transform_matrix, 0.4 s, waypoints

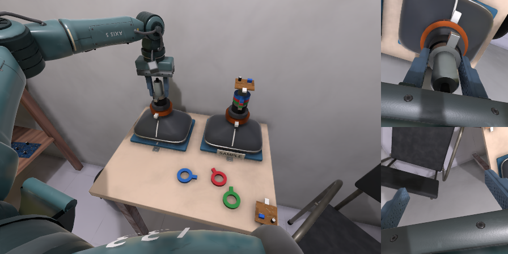R 397 -316 473, 0 0 -100, 0 100 0, 110. L 548 339 194, 0 1 -100, -29 96 0, 42. Base. Head 23 44. Camera 105 32 537, 66 28 -69, 39 -92 0
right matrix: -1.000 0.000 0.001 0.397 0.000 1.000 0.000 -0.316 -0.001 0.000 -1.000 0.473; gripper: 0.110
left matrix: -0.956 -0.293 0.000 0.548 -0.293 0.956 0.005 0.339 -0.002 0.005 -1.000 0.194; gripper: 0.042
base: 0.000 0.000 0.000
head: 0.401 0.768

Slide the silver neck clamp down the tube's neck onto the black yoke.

right matrix: -1.000 0.000 0.000 0.397 0.000 1.000 0.000 -0.316 0.000 0.000 -1.000 0.473
left matrix: -0.956 -0.293 -0.002 0.548 -0.293 0.956 0.007 0.339 0.000 0.007 -1.000 0.193; gripper: 0.072
